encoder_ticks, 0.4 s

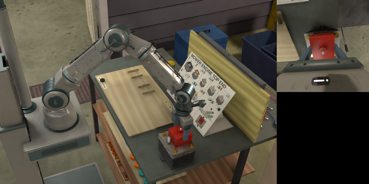R joints 12 42 -25 93 22 50 -48, 542 -275 866, 0 0 -100, 2 -100 0, 74. Torso joints 479. Base. Camera -26 -1170 1926, 29 73 -62, 93 -38 0
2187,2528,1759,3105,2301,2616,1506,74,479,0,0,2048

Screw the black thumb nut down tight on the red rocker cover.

2186,2524,1758,3107,2300,2619,1507,86,479,0,0,2048
